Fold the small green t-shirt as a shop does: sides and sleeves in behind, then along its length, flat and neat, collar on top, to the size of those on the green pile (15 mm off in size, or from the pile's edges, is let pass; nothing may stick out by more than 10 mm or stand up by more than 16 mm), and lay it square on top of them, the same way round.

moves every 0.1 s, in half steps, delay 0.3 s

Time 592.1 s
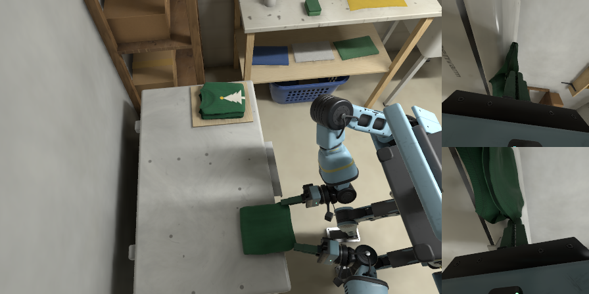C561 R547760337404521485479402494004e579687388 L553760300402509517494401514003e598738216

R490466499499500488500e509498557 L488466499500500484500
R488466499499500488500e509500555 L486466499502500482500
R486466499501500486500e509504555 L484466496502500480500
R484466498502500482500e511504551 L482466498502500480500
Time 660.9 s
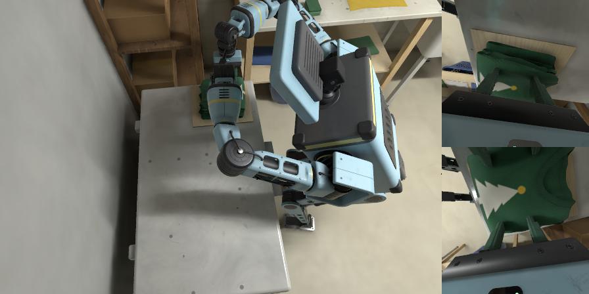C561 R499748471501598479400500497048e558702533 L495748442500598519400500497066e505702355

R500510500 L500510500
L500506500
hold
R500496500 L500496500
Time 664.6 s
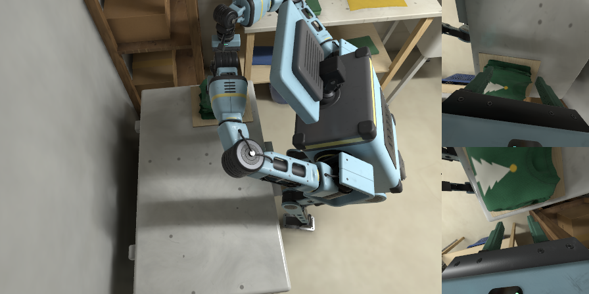C561 R497739483499599486400499498047e561698534 L494725423493600503400493497090e510688348

R500536502
R500532502498500500492
R500526500
R500520498
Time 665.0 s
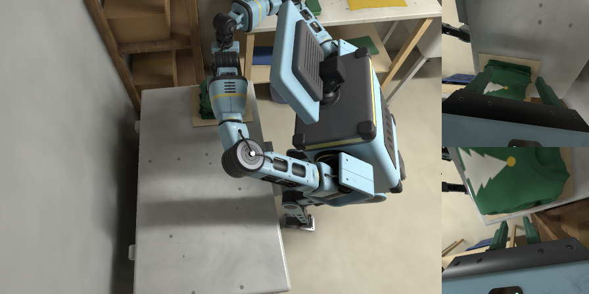C561 R497748484500599484400500498030e561702535 L494725423493600503400493497090e510688348

R499512494
R501506492
R500502488
R500500486
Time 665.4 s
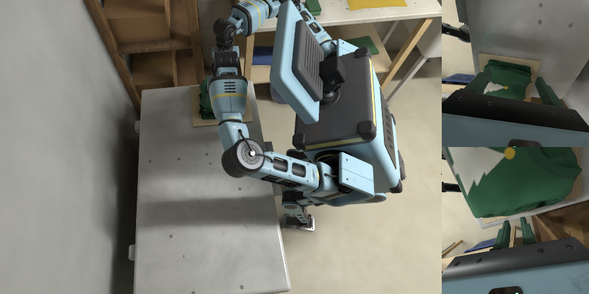C561 R497754484500599483400500498022e561705536 L494725423493600503400493497090e510688348

R502500486
R502500487
R500500490
R500500490
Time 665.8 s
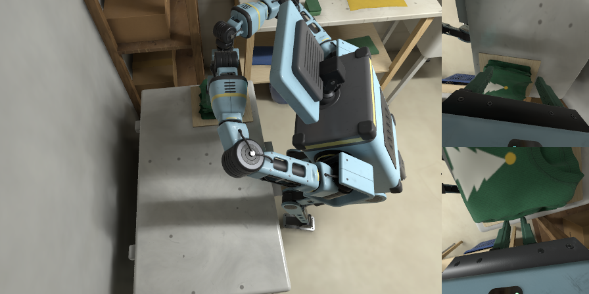C561 R497755481500599483400500498022e560705536 L494725423493600503400493497090e510688348

hold
hold
R499500504
R499500508
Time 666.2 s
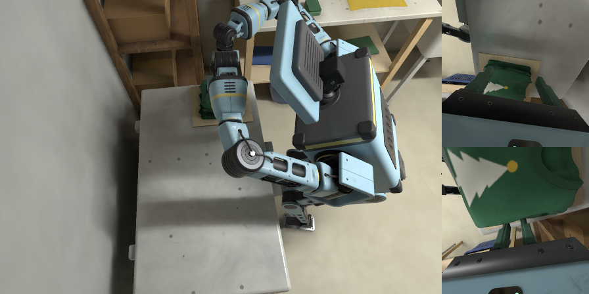C561 R497755479500599483400500498022e559705535 L494725423493600503400493497090e510688348

R500500514
R499500518
R500500520
R499498518500500498508
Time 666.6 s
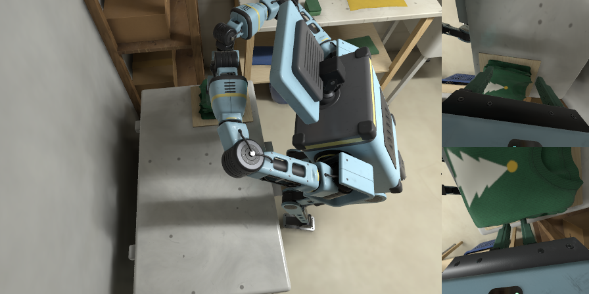C561 R497755479500599483400500498022e559705535 L494725423493600503400493497090e510688348

R500492512
R499484506502500500515e506484499
R501476504e504484497
R501470504502500502508e501484496
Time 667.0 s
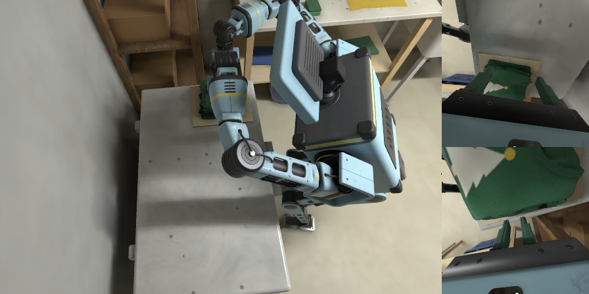C561 R497755483501599483400500498024e561706536 L494725423493600503400493497090e510688348

R501466504502500502500
R502462502502500502508
R504458499503500504500
R504454499503500504509
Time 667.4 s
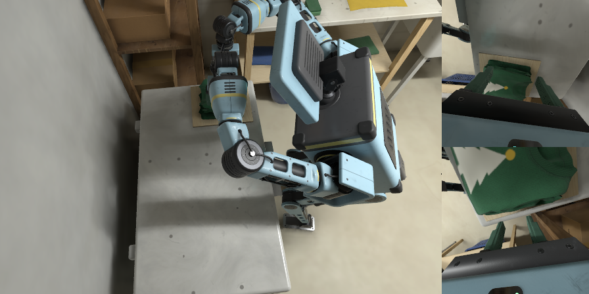C561 R497749485500599484400500498047e562702536 L494725423493600503400493497090e510688348

R504454499503500504500
R504454497503500504509
R506456497503500504500
R506460497503500504508
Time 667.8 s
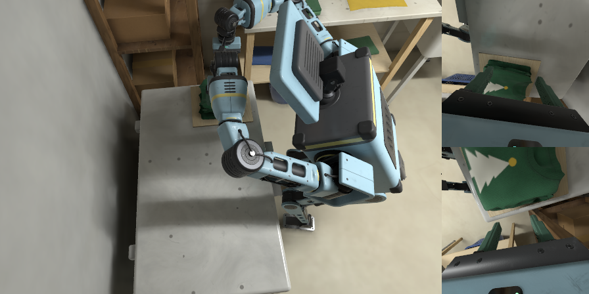C561 R498740485498599486400498498064e562699535 L494725423493600503400493497090e510688348

R505464495503500504500
R505468495502500502508
R503476495502500502500e503482493
R503482495
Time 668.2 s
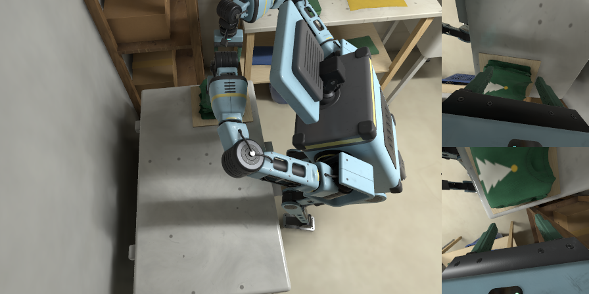C561 R499731484495599488400495498081e563695534 L494725423493600503400493497090e510688348

hold
hold
hold
R511494504500502502503 L506492487500500502500
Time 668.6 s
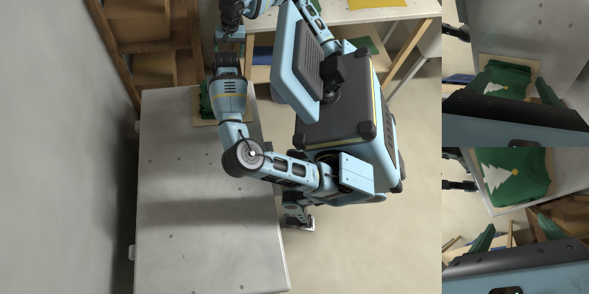C561 R500725483494599489400493498089e564692533 L494725423493600503400493497090e510688348

R522486510501502504500 L514486475500500502503
R529482513501500504500 L519482468501500504500
R529482515498500502500e521510517 L518482466
R529482515499500504500e520518519 L518482466499500504500
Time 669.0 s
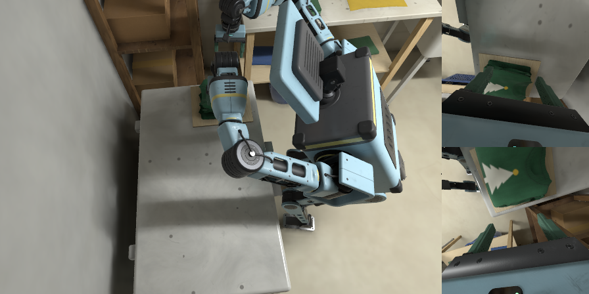C561 R501724484493599489400493498092e565692533 L494724422492600503400492497090e510687346

R529482515501500504503e520518519 L518482464499498504503
R533482516501500504500 L520480462499498504500
R533482514 L520480462501500504500
R531480515500500502500 L520480464501500504500e514486465
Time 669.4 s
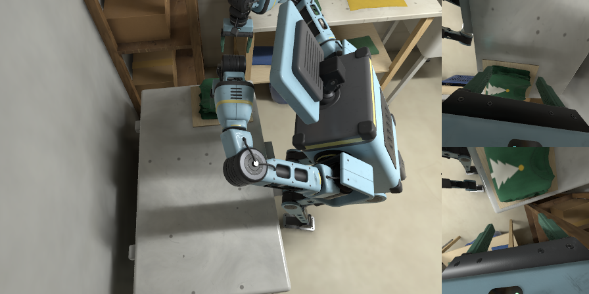C561 R507720487490599489401489499092e570694537 L498720415489599503401489497093e511685339

R529480515501500504503e523508514 L518482464498500502503e516484467
R531482515499500504500e525510514 L518482466498500502500
R529484515499502504500e524508512 L518482466499500504500
R527482514 L517482469
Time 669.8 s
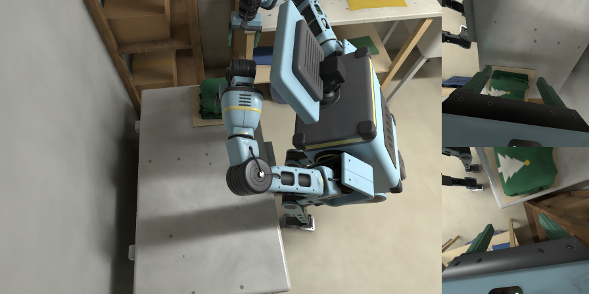C561 R514716490487599489401487499095e575695541 L503716407486599503401486497096e514683331

R524484512500500502500 L513486471500500502500
R514492508 L509492484
R504498501
hold
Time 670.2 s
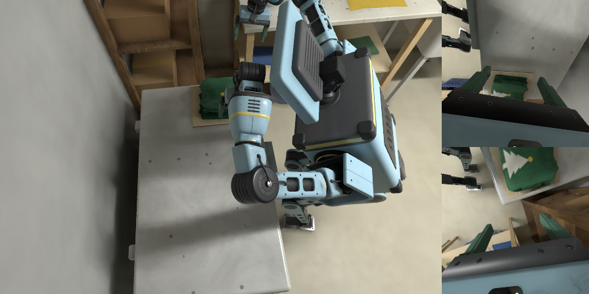C561 R521712493484598489401483500098e581697543 L507712399483599503401483497099e517681324

L498500500
hold
hold
hold
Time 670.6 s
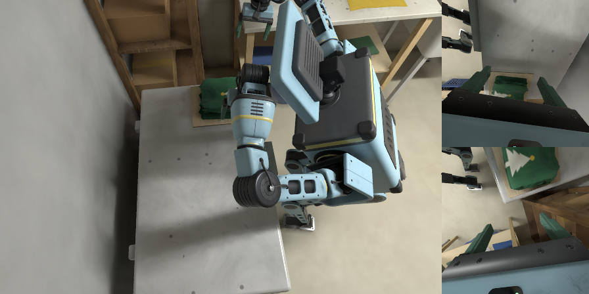C561 R523711494483598489401483499098e582697544 L508711397483598503402483497099e518680322

hold
hold
hold
hold
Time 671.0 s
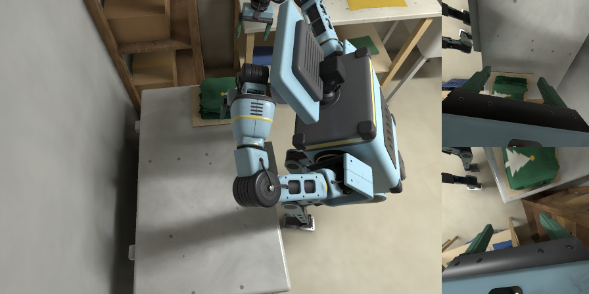C561 R523711494483598489401483499098e582697544 L508711397483598503402483497099e518680322

hold
hold
hold
hold
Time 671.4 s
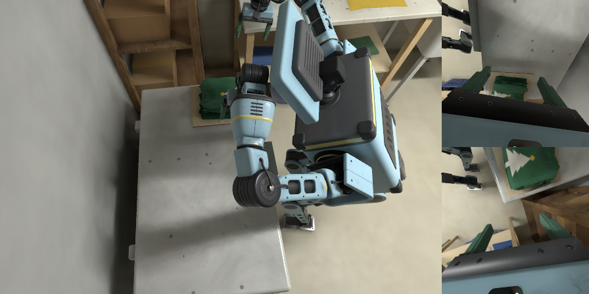C561 R523711494483598489401483499098e582697544 L508711397483598503402483497099e518680322

done
